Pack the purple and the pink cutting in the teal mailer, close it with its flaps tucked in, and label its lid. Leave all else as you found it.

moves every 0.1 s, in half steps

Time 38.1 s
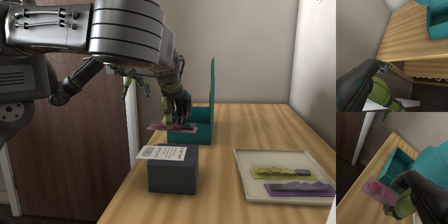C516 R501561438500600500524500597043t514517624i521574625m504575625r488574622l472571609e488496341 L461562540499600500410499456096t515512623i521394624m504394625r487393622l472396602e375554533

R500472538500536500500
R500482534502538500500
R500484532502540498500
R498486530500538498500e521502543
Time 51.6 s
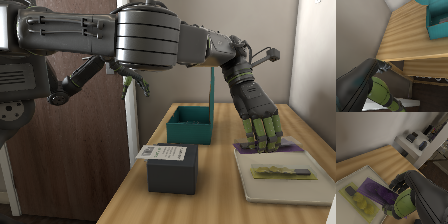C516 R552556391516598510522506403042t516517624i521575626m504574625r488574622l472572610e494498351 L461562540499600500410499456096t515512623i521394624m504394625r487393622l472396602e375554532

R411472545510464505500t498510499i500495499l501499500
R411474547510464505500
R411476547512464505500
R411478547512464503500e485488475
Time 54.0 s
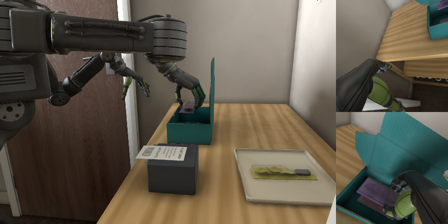C516 R517556479504598519598499481042t515517624i521574625m504574625r487574622l473572609e500500398 L461562540499600500410499456096t515512623i521394624m504394625r487393622l472396602e375554533

hold
R500502496
R500518498
R500538498
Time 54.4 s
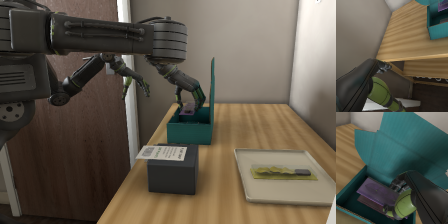C516 R517559479504598520598500481042t515517624i521574625m504574625r487574622l473572609e500501398 L461562540499600500410499456096t515512623i521394624m504394625r487393622l472396602e375554533

R498552498
R498554498e496522504
R500542498e496518506
R500530498e496518506
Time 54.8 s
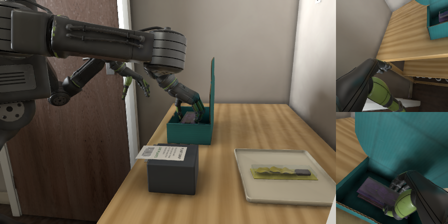C516 R517569479504598520598500481042t515517624i521574625m504574625r487574622l473572609e499506399 L461562540499600500410499456096t515512623i521394624m504394625r487393622l472396602e375554533

R498522498e496516506
R498520496e498510504
R500518496
R500514498m500498500r501498499
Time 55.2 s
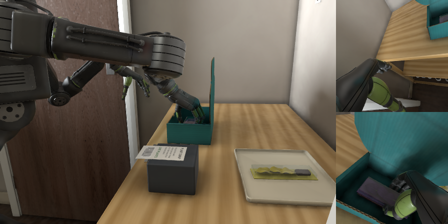C516 R517574479504598520598500481042t515517624i521574625m504574625r487574622l473572609e498509399 L461562540499600500410499456096t515512623i521394624m504394625r487393622l472396602e375554533

R500506500
R498502498
hold
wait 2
Rt500510499m500497499r500499500
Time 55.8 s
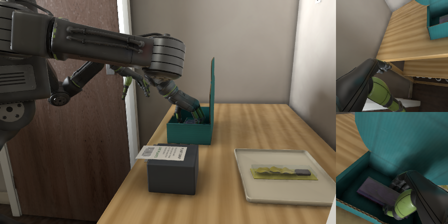C516 R517575479504598520598500481043t515517624i521574625m504575626r488574621l473572609e498509399 L461562540499600500410499456096t515512623i521394624m504394625r487393622l472396602e375554533

R500498496
hold
R500498496
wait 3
Rt500505500i500497500m500499500r500499500
Rt500499500i500499500m500499500r500499500
Rt500498500i500502500m500502500r500502500l500502500
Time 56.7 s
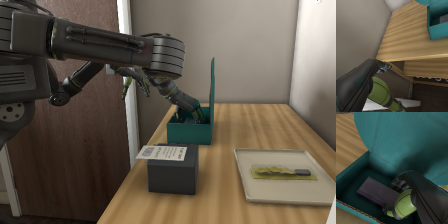C516 R517575479504598520598500481044t515516625i521575626m504575625r488574622l473572609e498509399 L461562540499600500410499456096t515512623i521394624m504394625r487393622l472396602e375554533

Rt500496500i500504500m500504500r500505500l500505500
Rt500491500i500511500m500511500r500512500l500514500
Rt500491500i500511500m500511500r500512500l501513501
Rr500508500l501508501
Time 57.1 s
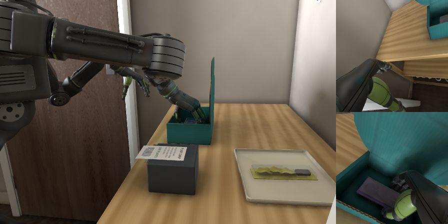C516 R517575479504598520598500481062t515508625i521585626m504584626r487585622l473586609e498509399 L461562540499600500410499456096t515512623i521394624m504394625r487393622l472396602e375554533

Rt500498500
Rl499502499
hold
R500490498
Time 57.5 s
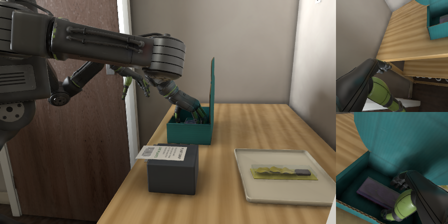C516 R517575479504598520598500481067t515506625i521587625m504587625r487588622l473587610e498509399 L461562540499600500410499456096t515512623i521394624m504394625r487393622l472396602e375554533

R500478498
R498472494498496500500
R497476488494488500500
R495482482490482499500
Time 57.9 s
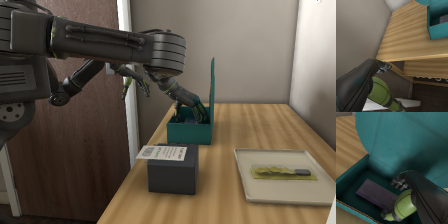C516 R517571478504598518599499484067t515506625i521587625m504587625r487588622l473586610e499507398 L461562540499600500410499456096t515512623i521394624m504394625r487393622l472396602e375554533

R493490476488476499500
R494494472488472499500
R492494469486470499500
R492494469486472501500e506478472
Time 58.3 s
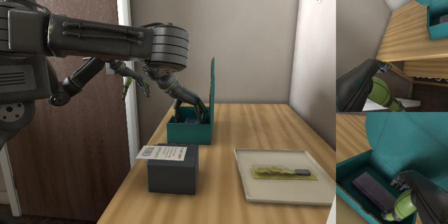C516 R515569472501600510600498504067t515506625i521587625m504587625r487588622l473586610e500504391 L461562540499600500410499456096t515512623i521394624m504394625r487393622l472396602e375554533

R492496471486472501500e506474472
R492496469488476499500e504482472
R490496461490482499500
R489496453494488500500
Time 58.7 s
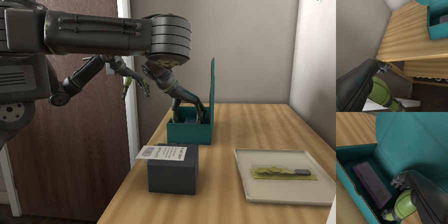C516 R514569465501600501598499522067t515506625i521587625m504587625r487588622l473586610e501500385 L461562540499600500410499456096t515512623i521394624m504394625r487393622l472396602e375554533

R487498445
R488498439
R486498437
R486498439t500504500i500497500m500498500
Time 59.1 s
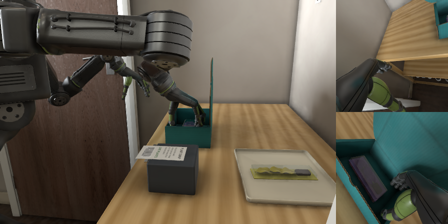C516 R511568454501600500597499524067t515506625i521587625m504587625r487588622l473586610e500499373 L461562540499600500410499456096t515512623i521394624m504394625r487393622l472396602e375554533

R487500443t500506500i500496500e491494447
R492498461t500506500e494490466
R498490492i500499500
R503478510t500495500i500503500m500502500
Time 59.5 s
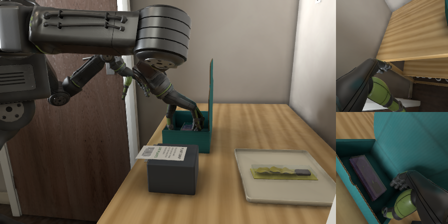C516 R509568445501600500597499524058t515512625i521584625m504586625r487588622l473586610e499498366 L461562540499600500410499456096t515512623i521394624m504394625r487393622l472396602e375554533

R501462512
R498454506i500503500
R496454502
R496466500
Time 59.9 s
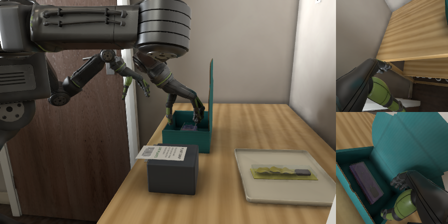C516 R510560447501600500597499524066t515506625i521587626m504587625r487588622l473586610e499494367 L461562540499600500410499456096t515512623i521394624m504394625r487393622l472396602e375554533

R496482502
R498494500
hold
hold
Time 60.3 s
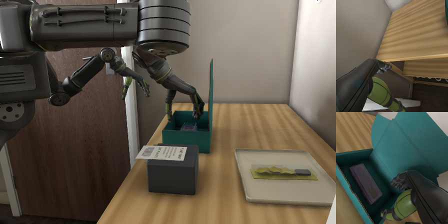C516 R509558447501600500597499524066t515506625i521587626m504587625r487588622l473586610e499493367 L461562540499600500410499456096t515512623i521394624m504394625r487393622l472396602e375554533

B499501496
B496505486
B492512470
B489518455
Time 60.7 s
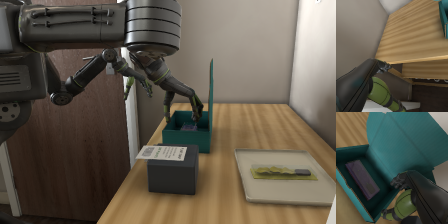C516 R508558443500600500598500520066t515506625i521587626m504587625r487588622l473586610e494493363 L463562538499600500408499460096t515512623i521394624m504394625r487393622l472396602e377554534

R494496504500500500500 B486523443
B484526434
B483528429
B483528428
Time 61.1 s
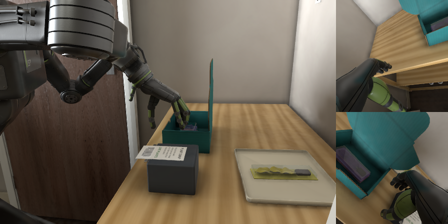C516 R496558426500600500600500498066t515506625i521587626m504587625r487588622l473586610e469493352 L473562528499600500402499480096t515512623i521394624m504394625r487393622l472396602e387554542

B483527431
B485524438
B487521447
R500498498 B490516460
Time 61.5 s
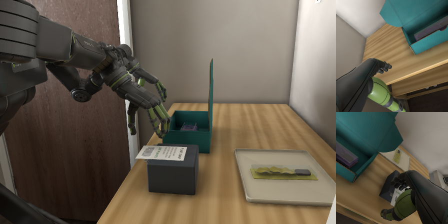C516 R484558414500600500598500481066t515506625i521587626m504587625r487588622l473586610e443493345 L479562518499600500400499498096t515512623i521394624m504394625r487393622l472396602e398554547

B494510475
hold
hold
hold
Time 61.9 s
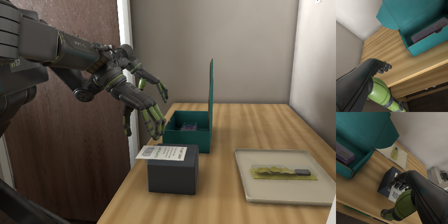C516 R482558412500600500598500478066t515506625i521587626m504587625r487588622l473586610e437493344 L480562517499600500400499501096t515512623i521394624m504394625r487393622l472396602e401554548

hold
hold
hold
hold
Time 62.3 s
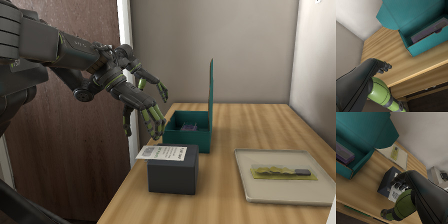C516 R482558412500600500598500478066t515506625i521587626m504587625r487588622l473586610e437493344 L480562517499600500400499501096t515512623i521394624m504394625r487393622l472396602e400554548

hold
R500496500t500498500i500502500m500502500r500502500l499505498 L502496498t500499500i500501500m500501500r500501500l500501500
R512480509500500494500t500486500i500514500m500514500r500514500l499515494 L514480493496502500500t500489501i500512501m500512500r500512500l500509505
R525462516501500490500t500482499i500516500m500518500r500518500l500514494 L531464488490504499500t500488501i500514501r500512500l500508504
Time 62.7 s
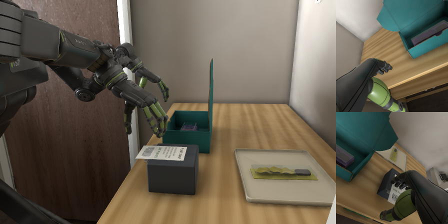C516 R484555413503600500598497478084t515497625i521597626m504596626r487597622l473595607e437493345 L482559516499600498400499502088t515505624i521403625m504401625r487401622l472400605e402554548

R541446522499502486500t500486498 L549450483484506499500t500486501i500513500m500512500r500512500
R551436525497502482500i500505498r500506499l499507496 L563440480482508499500t500487500i500512500m500512500r500512500l501511503
R558430527497502480500l499506497e522470533 L569432480482508499500t500488500i500512500m500512500r500512500l500513502
R560428528497502478500r500501500e522466537 L569428482482508499500t500490500i500505500m500512500r500512500l500505501
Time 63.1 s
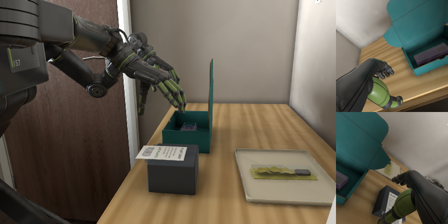C516 R496542418515599498596485477096t515488623i521602626m504606625r487606621l473602604e441488350 L496547511498599486400499507057t515490624i521418625m504416625r488416622l473417610e417548544

R560426530497502478500l499504498 L569426484482508497500t500496500i500505500m500505500r500505500l500500499
R560424530497500480500 L571424486484508497500t500497500m500504500r500503500l500501499
R560428532497500482500 L569426486484508499500t500499500i500502500m500501500l500504500
R560434536495500480500 L569426484484506499500t500492499i500504499m500503499
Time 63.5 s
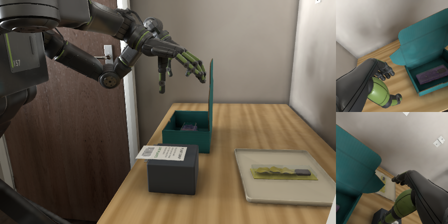C516 R510527425529595495593470477096t515488623i521601626m504606625r487607622l472604602e446482359 L512531508497596473401501513049t515486624i521421625m504421625r488420622l473418609e433537538

R562438542495500480500e521478553 L569426482486506497500t500498500i500502500m500501500r500501500l500501500
R561442550495498482500e520476561 L569426478488506497500t500501500i500499500
R561448558495496484500e522482571 L570430472488506497500t500503500
R556458565495496484500e520492573 L568438462490504497500i500499500
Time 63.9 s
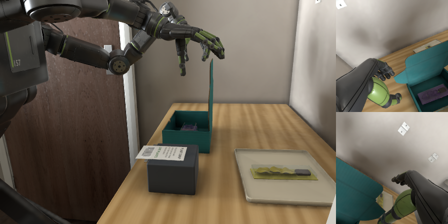C516 R525515436541591492589458480096t515488623i521601626m504606625r487607622l472604602e450477372 L527517502496593465402503518048t515485624i521422625m504422625r488421622l473419609e446521531

R550468569497496486500e519498581 L563454450494502500500
R544478569497496488500e514502577 L556468439496502500500
R533486558497496490500 L539484442
R521492543 L525496453
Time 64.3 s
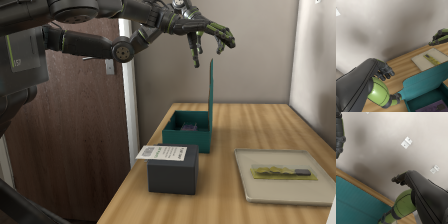C516 R534511450548587491586451483096t515488623i521601626m504606625r487607622l472604602e454477388 L538511490495593462402503519048t515485624i521422625m504422625r488421622l473419609e453508521

R511496523498498496500m500501500 L510500473
R502496508 L501498488
hold
hold
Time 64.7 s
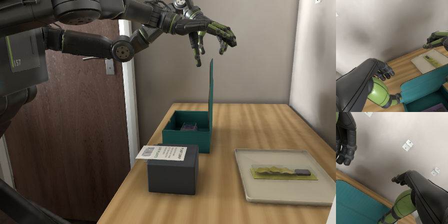C516 R535511452549586490585450484096t515488623i521601626m504606625r487607622l472604602e454477392 L539511488496593462402503519048t515485624i521422625m504422625r488421622l473419609e453507519

hold
hold
hold
L496496498
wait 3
R504508498502500500500
R508520498
